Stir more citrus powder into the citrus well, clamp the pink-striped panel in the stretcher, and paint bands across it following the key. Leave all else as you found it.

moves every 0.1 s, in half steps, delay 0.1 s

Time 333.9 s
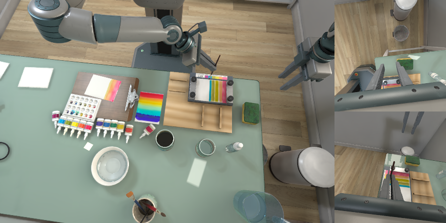C572 R549662351570571492488500401005e418597352 L610653328500600500491500400040e646596404

R497508503
hold
R497504500
R497504487
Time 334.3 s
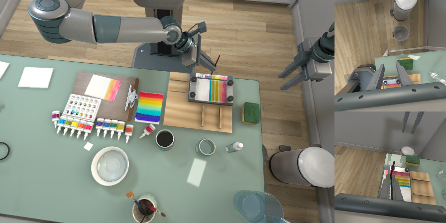C572 R548662351571570492488500401005e418598351 L610653328500600500491500400040e646596404

R496504473e504494501
R493504458e502494501
R492504447
R490504443
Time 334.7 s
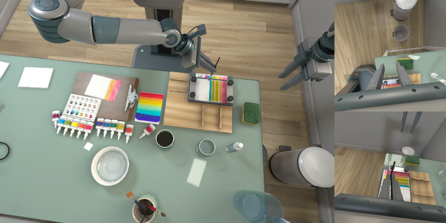C572 R548662348571570493489502401005e417597352 L610653328500600500491500400040e646596404

R490504443
R490504443
R490504443
R490504443
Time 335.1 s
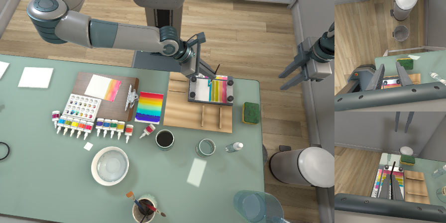C572 R547662340571570493489502401005e416599351 L610653328500600500491500400040e646596404

R490504440
R490504440
R491504441
R490504446
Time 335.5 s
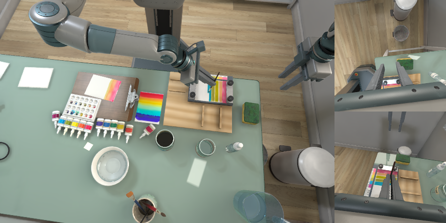C572 R546662332571570493489502401005e415602351 L610653328500600500491500400040e646596404

R491504448
R492504462
hold
R496498492
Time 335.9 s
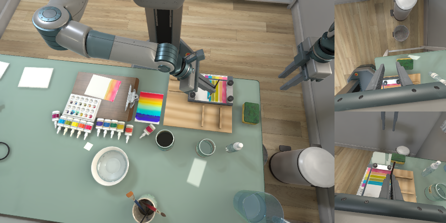C572 R545662324571570493489502401005e416605351 L610653328500600500491500400040e646596404

R497492497
R498480499
R499470502
R499470504
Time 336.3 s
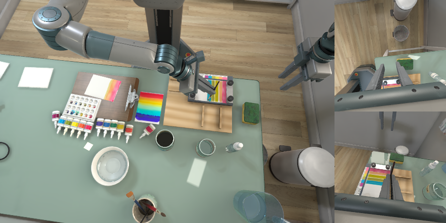C572 R545661323570571492488500401005e416603351 L610653328500600500491500400040e646596404

hold
hold
hold
hold
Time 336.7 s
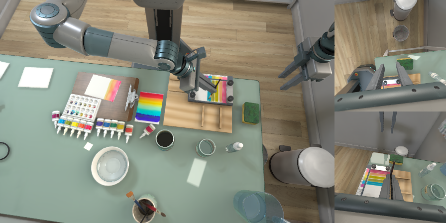C572 R545658324570571492488500401005e416602351 L610653328500600500491500400040e646596404

R497476500
R493456496500502500500
R472436474500508503500
R447432448502516507500e478450511
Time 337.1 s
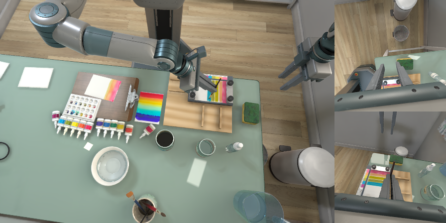C572 R545655323570571492488500401005e415600351 L610653328500600500491500400040e646596404

R420434418502524510500
R401440400502528510500
R391446390502532510500
R385450385502534510500
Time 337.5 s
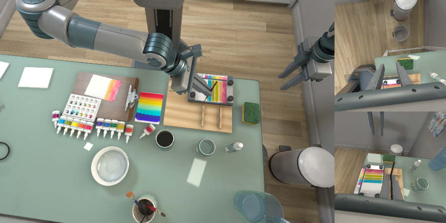C572 R534646311566574485477501403005e409592354 L610653328500600500491500400040e646596404

R382454385502534510500
R381458384501532508500
R378466384501526506500
R378480387499518504500
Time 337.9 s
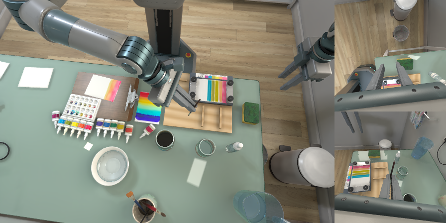C572 R519640296560577476462501407005e405589355 L610653328500600500491500400040e646596404

R392518401
R410562421
R441602449
R468622473e493572489
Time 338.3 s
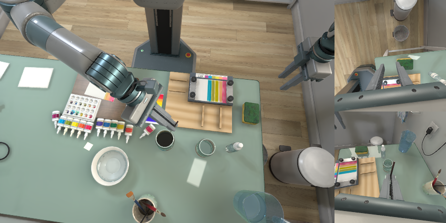C572 R501642278556578472456500410005e400596355 L610653328500600500491500400040e646596404

R486614491
R494592498
R489558494
R485534487
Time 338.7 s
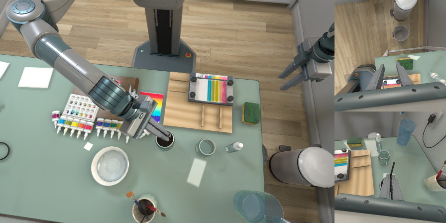C572 R499659276556578472455500411005e399604354 L610653328500600500491500400040e646596404

R496514483
R513506490
R526500506
R528498523
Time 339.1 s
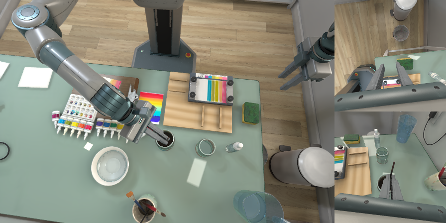C572 R498662273556578472455500411005e401606353 L610653328500600500491500400040e646596404

R510498535
R489498538
R470498524
R462498505501500498500
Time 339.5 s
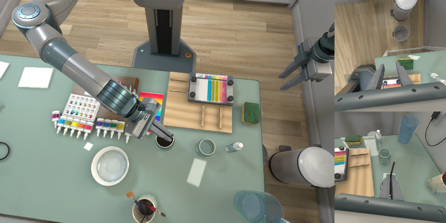C572 R501662277556578471455499411005e400604354 L610653328500600500491500400040e646596404

R470498483
R486498470
R510498469
R527498480
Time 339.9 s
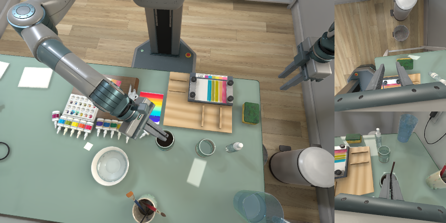C572 R496662275556578472455500411005e398606354 L610653328500600500491500400040e646596404

R533496501
R530496520
R519496524
hold
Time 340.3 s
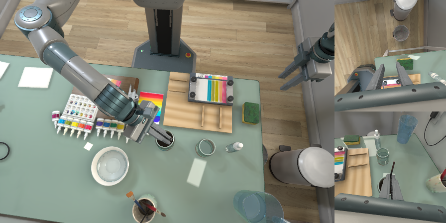C572 R501662275556578472455500411005e401605353 L610653328500600500491500400040e646596404

hold
hold
hold
R489498514
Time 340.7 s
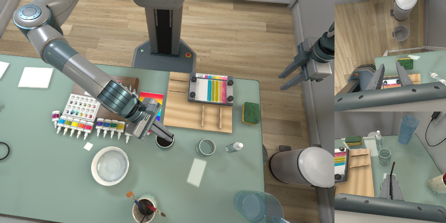C572 R502662276556578472455500411005e401605354 L610653328500600500491500400040e646596404

R478498523
R465498518
R461496504
R470498483
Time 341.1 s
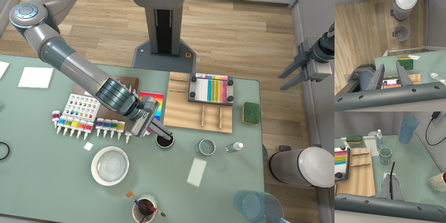C572 R499662278556578471455500411005e397605355 L610653328500600500491500400040e646596404

R486494470
R498476475
R503448487
R507406501
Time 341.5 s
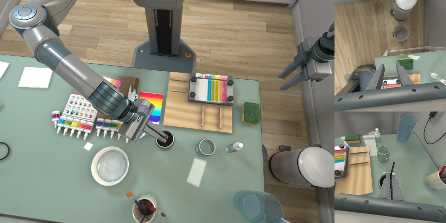C572 R496662275556578472455500411005e398606354 L610653328500600500491500400040e646596404

R503376513e511428506
R480372525500504500500
R447388539500508500500
R401430554500512500500
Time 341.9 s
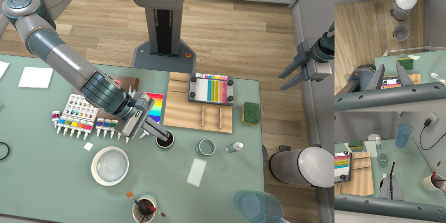C572 R496645276556578471454500411005e396594357 L610653328500600500491500400040e646596404

R367470564498514499500
R343500571498516499500
R334514573498518499500
R332518575500520500500e356502594
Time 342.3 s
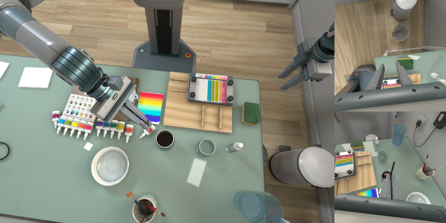C572 R477639284554577466447499415005e375590367 L610653328500600500491500400040e646596404

R332520575501520498500e362506602
R332520575501520498500
R330522575501518498500
R330520575500518497500
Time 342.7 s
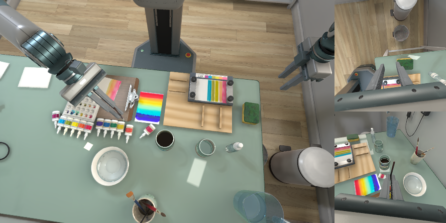C572 R455642294551577461440499420005e359590379 L610653328500600500491500400040e646596404

R330522575498518499500e389532629
R330522575498520499500e399528635
R330520575498520499500
R330520575500520497500
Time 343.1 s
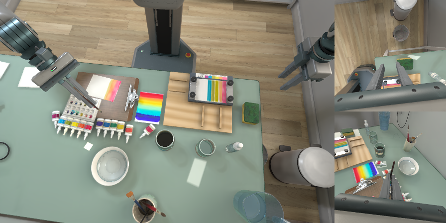C572 R426646305547575454431499428005e337596404 L610653328500600500491500400040e646596404

R331522573500518497500
R342526569500518497500
R356534565498514499500
R382546553498512499500
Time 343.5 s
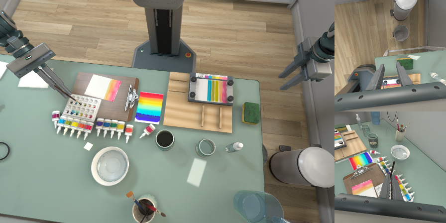C572 R401649316544574449424500435005e326603425 L610653328500600500491500400040e646596404

R406558542
R433562531
R454560522e492516535
R471542513
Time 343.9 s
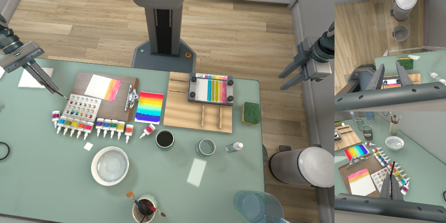C572 R388656322542574447422500438005e323607434 L610653328500600500491500400040e646596404

hold
hold
hold
hold
